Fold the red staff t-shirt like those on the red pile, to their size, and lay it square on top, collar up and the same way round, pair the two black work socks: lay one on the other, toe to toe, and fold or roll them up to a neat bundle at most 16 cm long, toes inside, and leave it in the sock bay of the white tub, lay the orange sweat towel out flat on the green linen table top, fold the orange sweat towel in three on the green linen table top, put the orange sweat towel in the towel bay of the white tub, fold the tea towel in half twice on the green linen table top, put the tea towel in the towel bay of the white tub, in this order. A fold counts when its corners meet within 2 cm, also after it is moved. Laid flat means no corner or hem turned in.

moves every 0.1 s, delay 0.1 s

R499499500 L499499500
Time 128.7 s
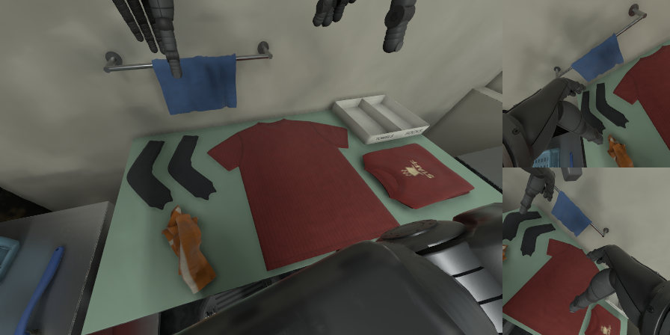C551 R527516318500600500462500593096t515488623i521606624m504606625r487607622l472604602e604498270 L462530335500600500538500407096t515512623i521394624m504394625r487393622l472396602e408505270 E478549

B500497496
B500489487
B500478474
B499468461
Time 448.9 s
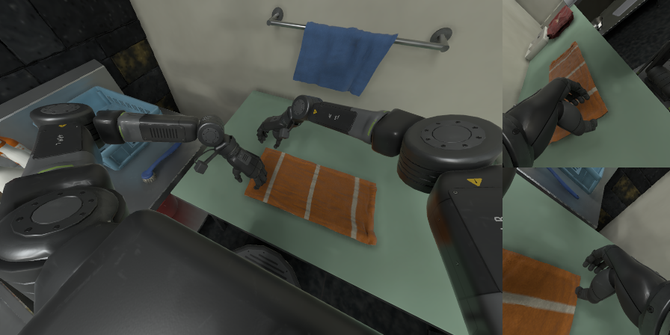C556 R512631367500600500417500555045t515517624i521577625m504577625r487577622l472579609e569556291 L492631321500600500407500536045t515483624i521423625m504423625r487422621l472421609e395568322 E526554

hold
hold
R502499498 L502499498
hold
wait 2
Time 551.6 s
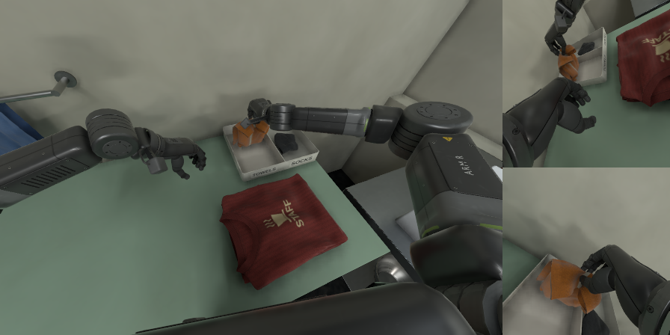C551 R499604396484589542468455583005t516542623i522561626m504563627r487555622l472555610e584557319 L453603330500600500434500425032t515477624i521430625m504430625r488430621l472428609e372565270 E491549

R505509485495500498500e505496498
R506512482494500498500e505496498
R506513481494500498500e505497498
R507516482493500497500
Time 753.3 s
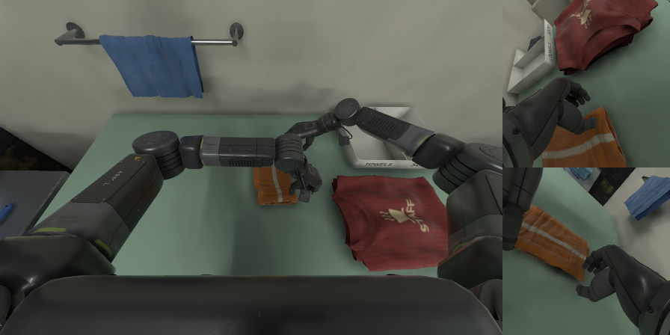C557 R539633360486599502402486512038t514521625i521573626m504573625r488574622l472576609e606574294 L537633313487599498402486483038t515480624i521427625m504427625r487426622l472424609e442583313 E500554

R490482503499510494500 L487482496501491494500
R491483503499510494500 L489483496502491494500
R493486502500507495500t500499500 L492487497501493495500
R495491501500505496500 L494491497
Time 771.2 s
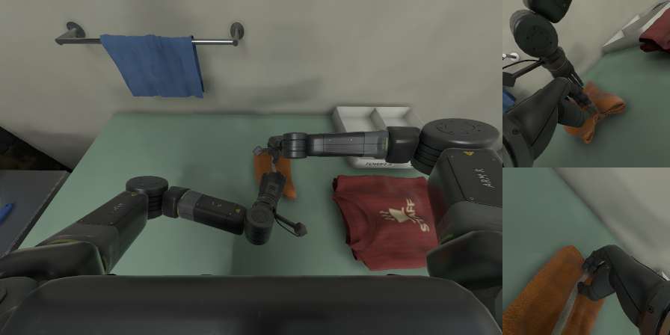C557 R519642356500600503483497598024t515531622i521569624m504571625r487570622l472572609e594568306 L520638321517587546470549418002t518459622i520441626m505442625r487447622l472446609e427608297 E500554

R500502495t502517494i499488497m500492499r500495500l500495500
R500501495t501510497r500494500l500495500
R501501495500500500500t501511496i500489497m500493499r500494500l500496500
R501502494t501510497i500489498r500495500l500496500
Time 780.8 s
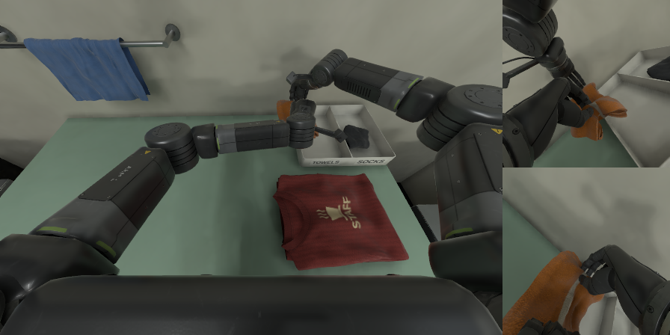C557 R541611402499600507478493597005t518541622i523562626m504561626r487554622l472556609e589554309 L544608371514588546474548417002t517459622i520441626m505442625r487447622l472446609e451578314 E500554

B501457495
B501465496
B501474497
B500483498
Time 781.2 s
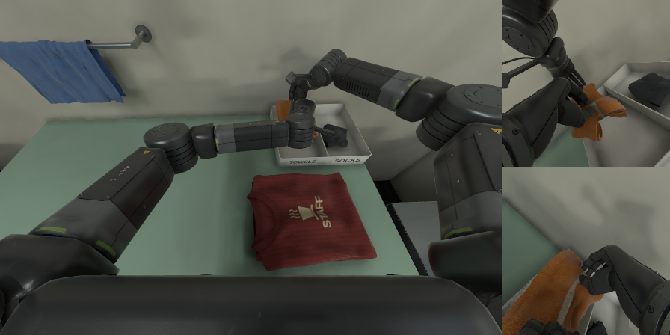C557 R540611402499600507478493597005t518541622i523562626m504561626r487554622l472556609e588554309 L543608371514588546474548416002t517459622i520441626m505442625r487447622l472446609e449578314 E500554

hold
hold
hold
hold
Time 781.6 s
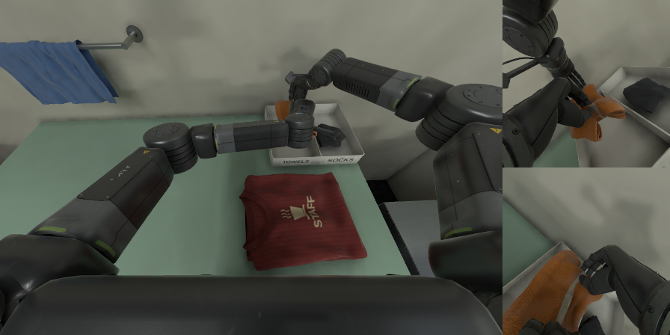C557 R540611402499600507478493597005t518541622i523562626m504561626r487554622l472556609e588554309 L543608371514587546474548417002t517459622i520441626m505443625r487447622l472446609e450578314 E500554

hold
hold
hold
hold
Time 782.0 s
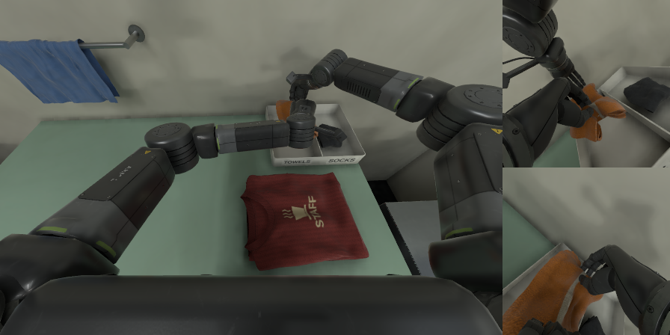C557 R541611402499600506478494597005t518541622i523562626m504561626r487554622l472556609e590554309 L544608371514588546474548416002t517459622i520441626m505443625r487447622l472446609e452578314 E500554

hold
hold
hold
R499501499 L499501499
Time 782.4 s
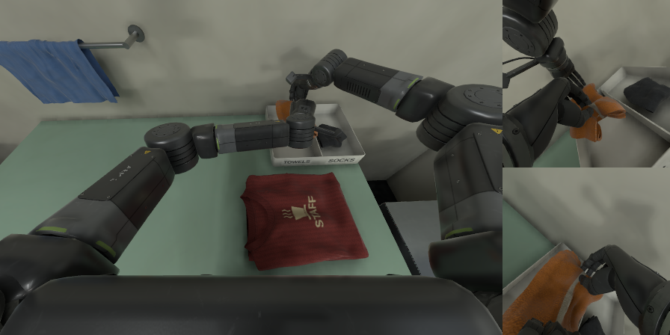C557 R541611402499600507478494597005t518541622i523562626m504561626r487554622l472556609e589554309 L544608371514587546474548416002t517459622i520441626m505443625r487447622l472446609e451578314 E500554

R498503499 L498503499
R497508498 L497508499
R496512498 L496512499
R496516499 L496516498
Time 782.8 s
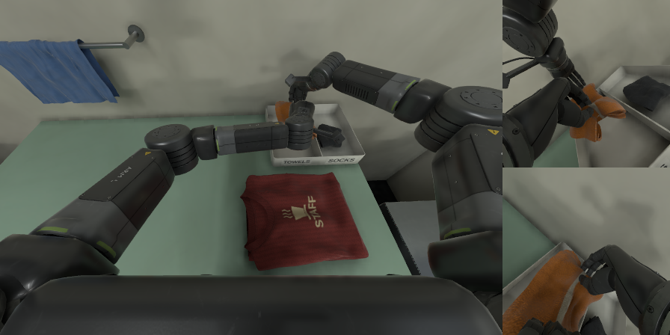C557 R540613402499600506478494597005t518541622i523562626m504561626r487554622l472556609e589555309 L543611371514588546474548417002t517459622i520441626m505443625r487447622l472446609e451579313 E500554

R496517499 L496517499
R497518499 L496519499
R497518498 L497518499
R498518499 L498519498e501507497
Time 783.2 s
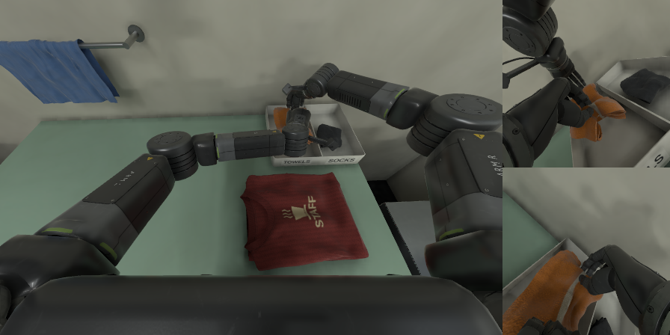C557 R539620402499600506478494597005t518541622i523562626m504561626r487554622l472556609e588558310 L542618371514587546474548417002t517459622i520441626m505443625r487447622l472446609e450583312 E500554

R499519499 L499518498
R499518499 L499518499
R499518499 L499518499
R499517499 L499518499
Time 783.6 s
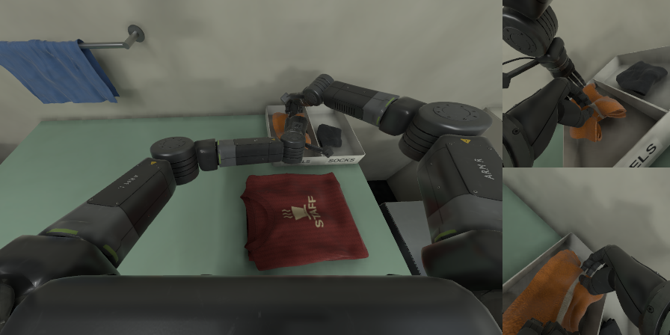C557 R539628402499600506478494597005t518541622i523562626m504561626r487554622l472556609e587563310 L542626371514588546474548416002t517459622i520441626m505443625r487447622l472446609e451586311 E500554

R499515499 L499515499
R499511499e496504501 L499511499
R499506499 L499506499
R499502499
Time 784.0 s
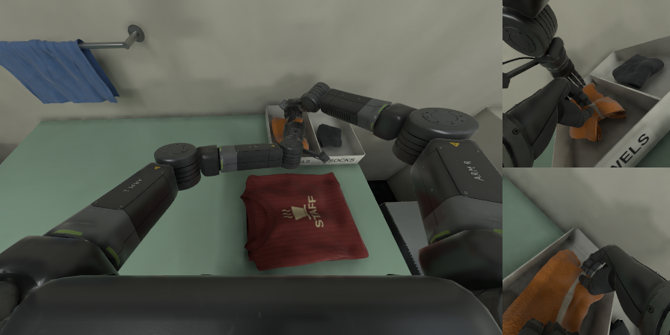C557 R539634402499600506478494597005t518541622i523562626m504561626r487554622l472556609e585566310 L542631371514587546474548416002t517459622i520441626m505443625r487447622l472446609e451590309 E500554

L499500499
hold
L499499499
hold
R499499498
R499500498
R500502498 L499499498
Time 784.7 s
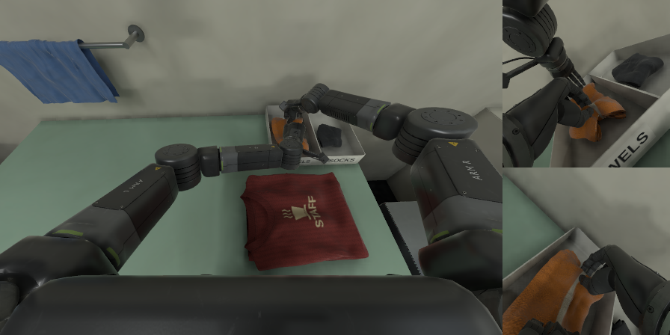C557 R539634402499600507478493597005t518541622i523562626m504561626r487554622l472556609e585566310 L542632371514588546474548416002t517459622i520441626m505443625r487447622l472446609e452590309 E500554

R500504498 L499500498
R500506498 L499501498
R499507498 L499501498
R499507498
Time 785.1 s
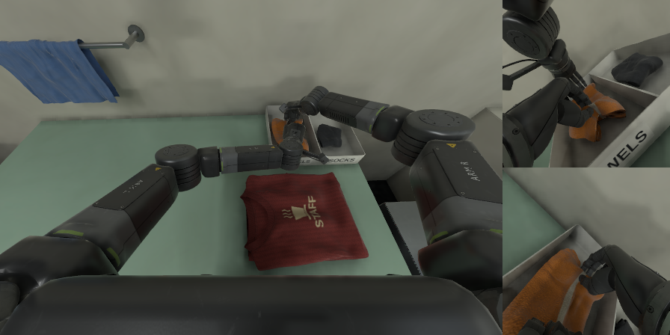C557 R539637401499600506478494597005t518541622i523562626m504561626r487554622l472556609e585567310 L542633371514588546474548416002t517459622i520441626m505443625r487447622l472446609e451590309 E500554

R498507497500501500500 L500500497
R499507497499503500500 L500501497
R499508497498504499500 L499501497
R499506498 L499500498
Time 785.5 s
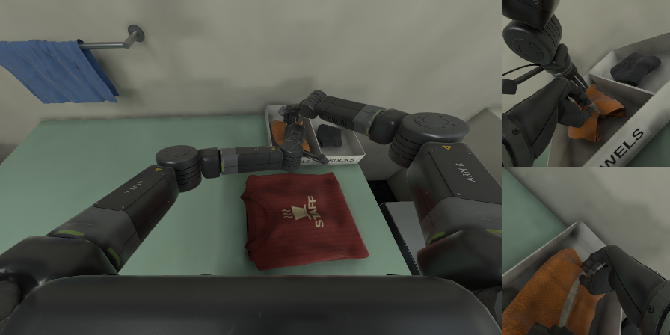C557 R539640401499600506480494598005t518541622i523562626m504561626r487554622l472556609e584568310 L542633370514587546474548417002t517459622i520441626m505443625r487447622l472446609e452591308 E500554

R499505498499502499500
L499500499
R500504498499501500500
hold
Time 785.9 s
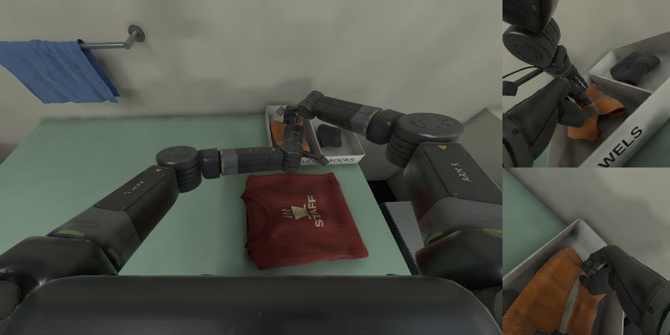C557 R539641401500600505482495598005t518541622i523562626m504561626r487554621l472556609e583569311 L542634370514587546474548417002t517459622i520441626m505443625r487447622l472446609e452591309 E500554

hold
R500504498500500500500t501521490
R500504498501500500500t500520491i498483494
R500504498501499500500t500514494i498486495m500493497r500501500l500501500
R499503499t498501500i498494498m500497499r500505500l500505500
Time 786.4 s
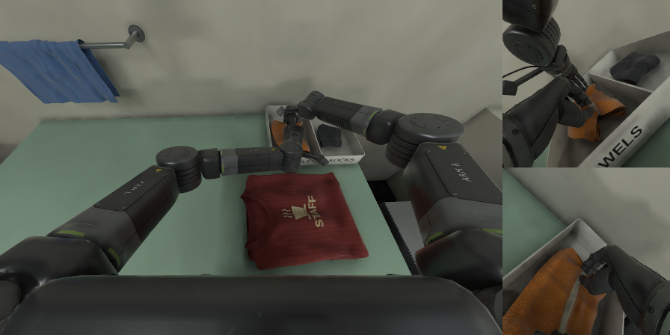C557 R539641401500600506483494598005t518541622i523562626m504561626r487554621l472556609e583569311 L542634370514587546474548417002t517459622i520441626m505443625r487447622l472446609e452591309 E500554

R499503501499499500500t497492502i499499500m500500499r500507500l500507500
R499504502t497491502i499500500m500501500r500508500l500507500
R500504502498499500500t497489502i499502500m500503500r500508500l500506500
R499503501t497491501i500502499r500504500l500503500
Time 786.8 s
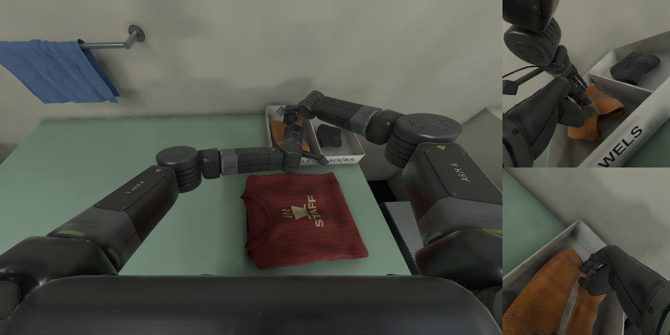C557 R539641402499600506482494598011t517536624i521562626m504561625r487560621l472563609e582569311 L542634370514587546474548417002t517459622i520441626m505443625r487447622l472446609e452591309 E500554

R500503501t497489501i500505499m500505500r500504500l500504500
R499503501499499499500t498492500r500501500l500502500
R500503501t498490500i500507500m500507500r500504500l500504500
R500503501499499499500t499491500i500506500m500507500
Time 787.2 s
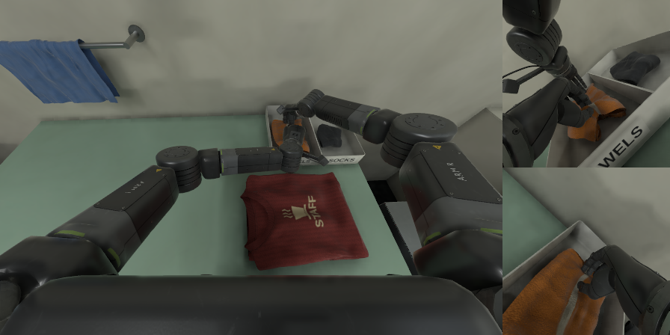C557 R539641403499600504480496598023t515527624i521565625m504565625r487566621l472568609e581570312 L542634370514587546474548416002t517459622i520441626m505442625r487447622l472446609e452591308 E500554

R500503501t499490500i500508500m501508500r500505501l501505500
R499503501t500489501i500509501m501509501r500505501l501505500
R499502501t500490501i500508501m501508501r500505500l500504500
R499502501499499500500t500489500i500508500m500509501r500506500l500505500
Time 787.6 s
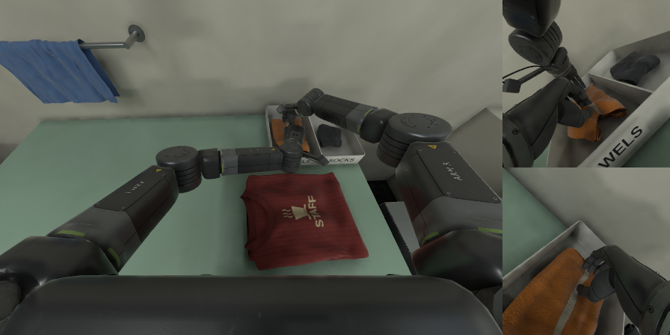C557 R539641404500600504480496598036t514521624i521572624m505572624r487570622l473573609e579570312 L542634370514587546474548417002t517459622i520441626m505443625r487447622l472446609e452591308 E500554

R499503501t501490500i500507500r500506500
R499503501t501489500i500508500m499507501r500505500l500504500
R499502501500499499500
R499502501t501503501i500500501m499500500r500498500l500498500
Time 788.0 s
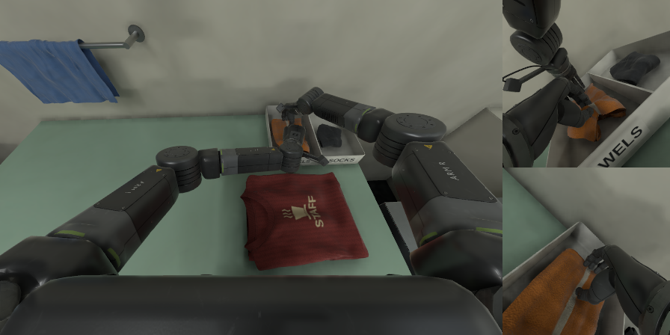C557 R538641405500600503479497598051t514514624i521580625m504581625r487577622l473578609e577571313 L542634370514588546474548416002t517459622i520441626m505442625r487447622l472446609e452591308 E500554

Rt501515499i500492500m500495499
Rt502526496i500486499m500492499r500497500l500498500
Rt503531492i500484497m500491498
Rt502518495i500490498m500493499r500496500l500497500
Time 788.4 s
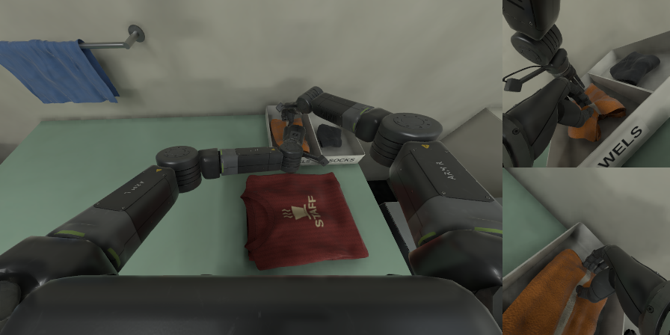C557 R538641406500600503478498598037t515525623i521575625m504578625r487575622l473576609e576571313 L542634370514587546474548417002t517459622i520441626m505443625r487447622l472446609e452591308 E500554

Rt500504500i500496500m500495500r500494500l500495500
Rt500498502i500499501r500494500l500494500
Rt500496502i500500501r500495500
Rt500496502r500496500l500496500
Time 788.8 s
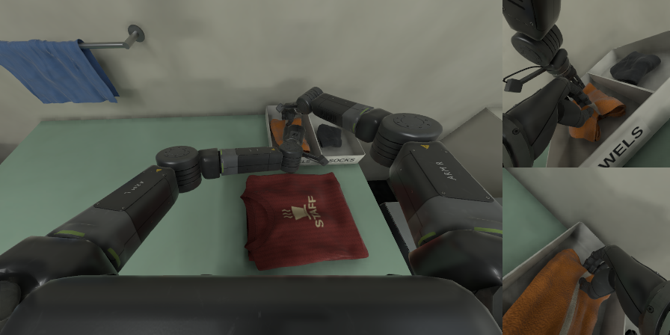C557 R538641406500600503478497598019t516535621i521567624m504572624r487570622l472572609e576571313 L542634370514587546474548417002t517459622i520441626m505442625r487447622l472446609e452591308 E500554

Rt499496502
Rt499496501i500501500
Rt499496501r500499500l500499500
Rt500496501r500499500
Rm500500501
R500501498t500496502i500501501
R500499498t500496501
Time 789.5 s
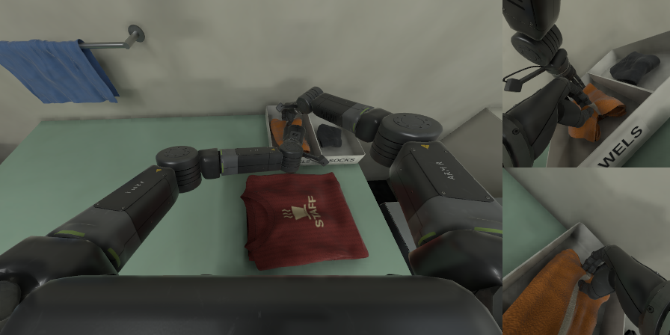C557 R538641406500600503478497598024t515531623i521568625m504571625r488565622l472567609e576571313 L542634370514587546474548417002t517459622i520441626m505442625r487447622l472446609e452591308 E500554

R500495498l500499500
R500488499i500499500m500498500r500499500
R500480500500499500500i500499500l500499500
R500473501m500499500e505485501 L499498499
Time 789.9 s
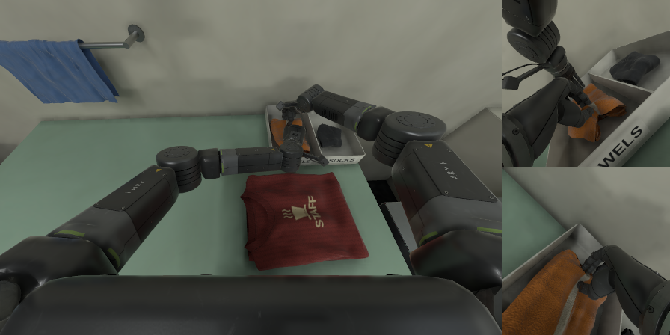C557 R538639406500600503478498598027t515528624i521569626m504571625r488565622l472567609e577570313 L542634370514588546474548416002t517459622i520441626m505442625r487447622l472446609e452591308 E500554

R501470501501498500500t500495501i500502500m500501500r500507500l500507500e506484501
R502469501t500490501i500508500m500507500r500512500l500511500e506485500
R503470502502499501500t500490500i500509500m500507500l500512500e507488499
R504473503502499501500i500506500r500507500e505489500
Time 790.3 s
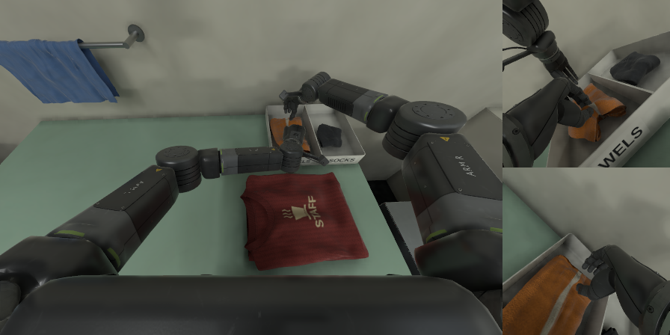C557 R539629406500600503476497597033t515523625i521571626m504572625r487571622l472573610e580564313 L542633370514587546474548417002t517459622i520441626m505442625r487447622l472446609e452591308 E500554

R505476503501498500500m500502500
R504481502
R502487501501499500500
R500493500
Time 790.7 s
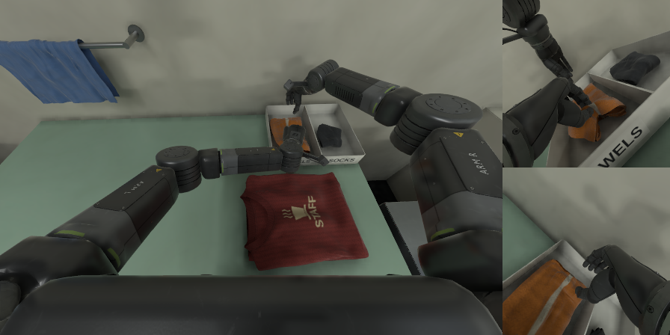C557 R541620408499600505474495597045t515517624i521577626m504577625r487578622l472580609e582560312 L542634370514588546474548416002t517459622i520441626m505442625r487447622l472446609e452591308 E500554

hold
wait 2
R500498499 L499498499499500500500
R501497499500499500500 L499498499497500501500
R504495500500497500500 L499497500495500502500
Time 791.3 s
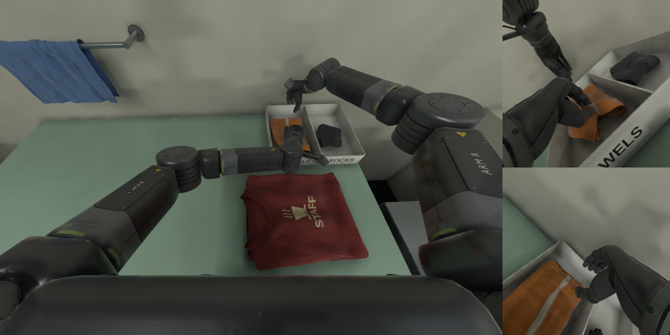C557 R541619408499600506474494596045t515517624i521577626m504577625r487578622l472580609e582560312 L542634370514588546474548416002t517459622i520441626m505442625r487447622l472446609e452591308 E500554

R505494500500495500500 L500497500493501502500t501476489e504489505
R507493500500494500500 L500497500491501503500
R507492500500494500500 L500496499489501503500
R508491500500494500500 L500497499489501504500l500501500
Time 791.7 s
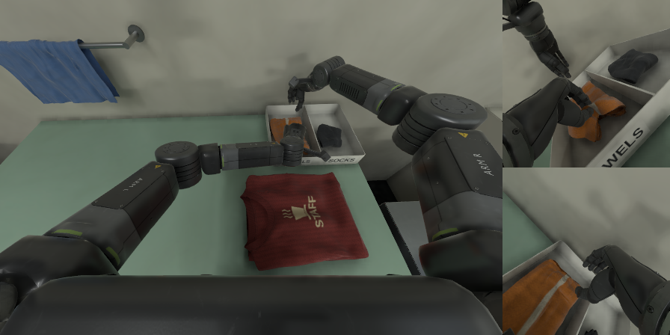C557 R543617409499600506469494595045t515517624i521577626m504577625r487578622l472580609e583560312 L542633370512592538472540413002t517458623i520440626m505442625r487447622l472446609e452588310 E500554

R508491500500493500500 L500497500489501503500
R508491500500493500500 L499497500489501504500m500508496r500501500
R508492500500494500500 L499497500489501504500
R507493500500494500500 L500498500489501504500
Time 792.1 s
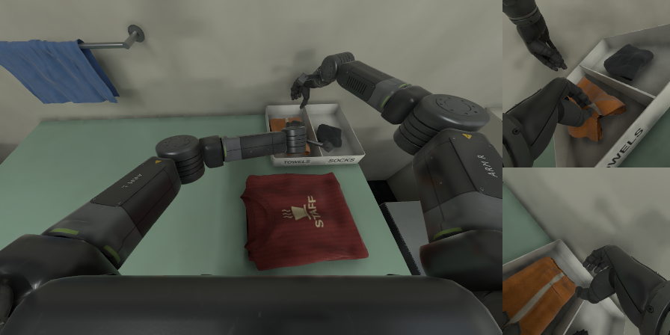C557 R546614409498600505461494592045t515517624i521577626m504577625r487578622l472580609e584560312 L542633370508597524469525408002t517459623i520441626m505443625r487448622l472446609e455584311 E500554

R506493499500495500500 L500498500489501503500
R504494499500496500500 L499498500489501503500m500508497
R502495499 L499498500489500503500
L499499500489500504500
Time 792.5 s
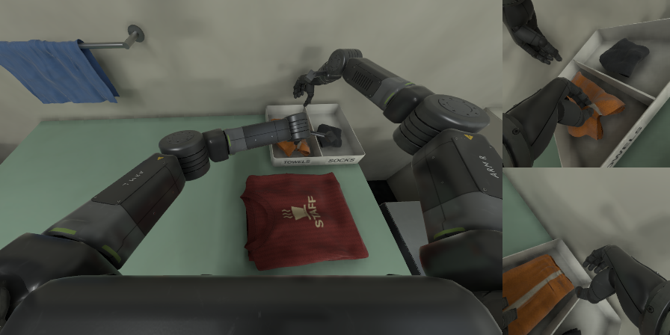C557 R549613410498600505455494589045t515517624i521577626m504577625r487578622l472580609e584560312 L542633369504599511467511406002t517459623i520441626m504443625r487448622l472447609e458581311 E500554

R500498499500499500500 L500501500489500504500i500518493e518486499
L500501500490500504500t501475488
L500501501490500504500e522486497
R498499498 L499502501491500503500
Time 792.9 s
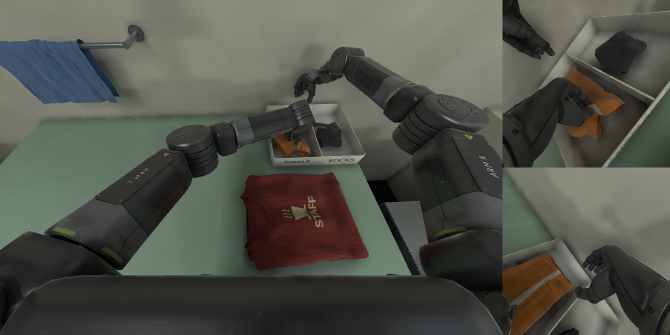C557 R550612410497600505453494588045t515517624i521577626m504577625r487578622l472580609e583560312 L542633369498600494467494406002t517459623i520441625m504443625r487448622l472447609e465577311 E500554

L499502501493500502500
L498504500r500501500
L498506501500500500500
L498508502
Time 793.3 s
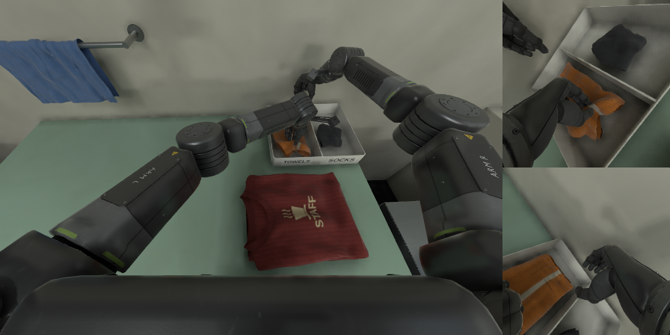C557 R549612410497600505453494588045t515517624i521577626m504577625r487578622l472580609e583560312 L542635369495599484467484407002t517460623i520442625m504444625r487448622l472447609e471574309 E500554

L499508503502500500500
L499506502
L499504501
L499501500501500499500m500508496
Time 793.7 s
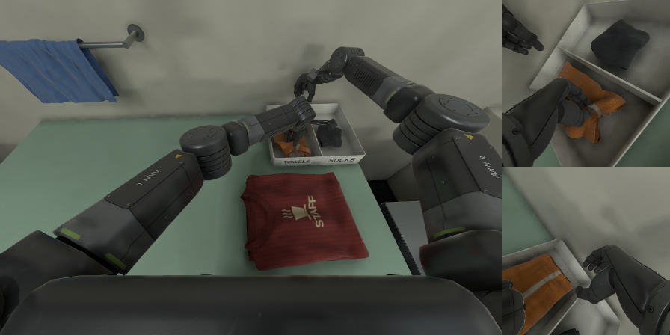C557 R549612410497600505453494588045t515517624i521577626m504577625r487578622l472580609e583560312 L542638371495599486467485407002t517460623i520442625m504444625r487449622l472447609e472576308 E500554

hold
hold
hold
hold
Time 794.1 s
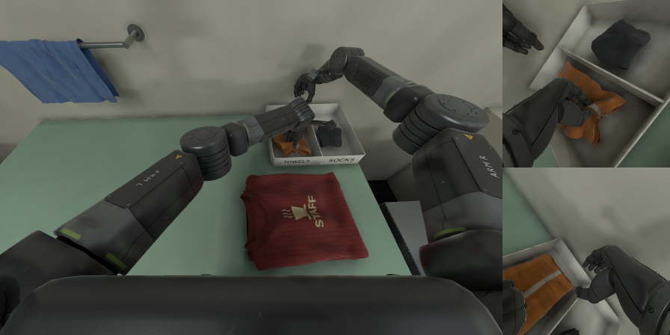C557 R549612410497600505453494588045t515517624i521577626m504577625r487578622l472580609e583560312 L542639371496599487467486407002t517460623i520442625m503444625r487449622l472447609e472576308 E500554

L498502498504500499500
L498505496508500498500
L497507494510500496500
L498506493511500496500
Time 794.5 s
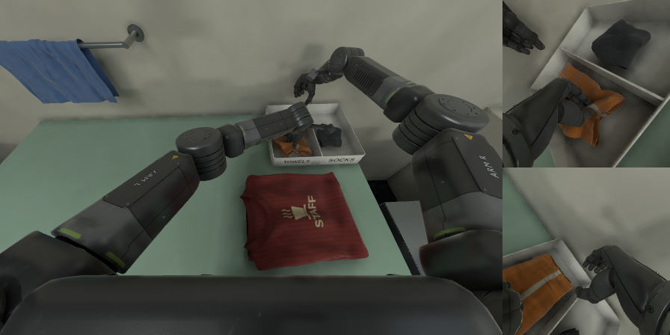C557 R549612410497600505453494588045t515517624i521577626m504577625r487578622l472580609e583560312 L542639371497600492467491406002t517459623i520442625m503444625r487449622l472447609e469577309 E500554

L498505494508500497500
L498504496505500498500
L498504497503499499500t501481492i501515495m501506497r500499500l500499500
L499504497502499499500t499495498i501506498m501501499r500494500l500495500
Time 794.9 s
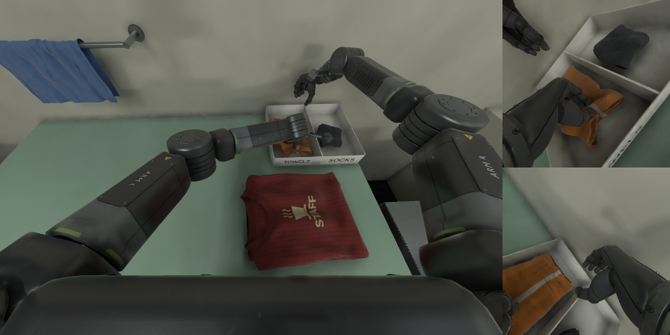C557 R550612410497600505453494588045t515517624i521577626m504577625r487578622l472580609e583560312 L542640370501600503467503406001t517459623i519441626m503443625r487449622l472447609e463580311 E500554

Lt498505501i501501499m501498500r500492500l501494500
L498503497500499500500t497507501i500500499m501498500r500493500l500494500
L498503496t496510501i500498499m500496500r500494500l500494500e500499500
L498503495500499500500t496511502m500496500e499499500
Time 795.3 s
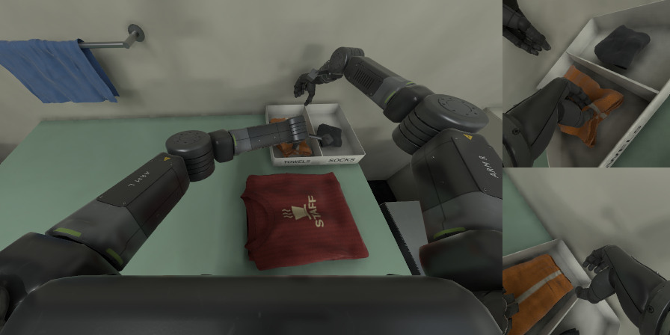C557 R550612410497600505453494588045t515517624i521577626m504577625r487578622l472580609e583560312 L542640370502600505468506405005t517461623i521440625m504441625r487441621l473440609e462581311 E500554

L498503495t496513502i500496500m500494500r500496500l500495500
L497503495499499500500t497514502i501496501m500494501r500496500l500496500
L497503495499499500500t498515502i501494501m500492501r500496500l500496500
L497503495t499515501i501494500m500493501r500497500l500497500
